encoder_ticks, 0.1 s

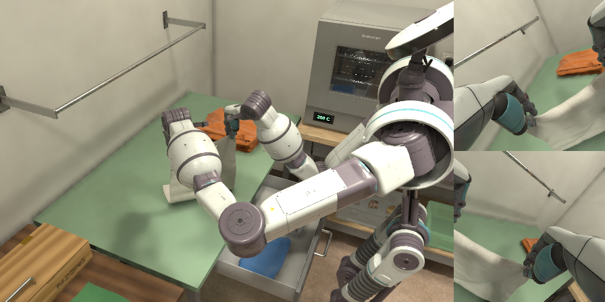R joints 38 -15 -26 115 -51 -115 37, 633 -24 1115, 14 -12 -98, 73 -66 18, 0, tips 22 47 154, 30 66 156, 6 63 154. L joints 74 45 -56 94 73 -57 -2, 793 152 1110, 12 -12 -99, -73 67 -17, 0, tips 23 -45 153, 35 -63 155, 7 -60 153. Torso joints 550. Base. Camera 107 1175 1938, 34 -75 -57, -91 -42 1
2485,1879,1754,3352,1473,741,2466,0,22,47,154,30,66,156,6,63,154,2886,2558,1407,3118,2874,1397,2029,0,23,-45,153,35,-63,155,7,-60,153,550,0,0,2048

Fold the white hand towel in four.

2456,1882,1727,3358,1470,740,2492,0,25,78,140,29,45,146,7,54,149,2859,2584,1408,3139,2877,1415,2023,0,25,-73,141,28,-43,146,7,-54,150,550,0,0,2048
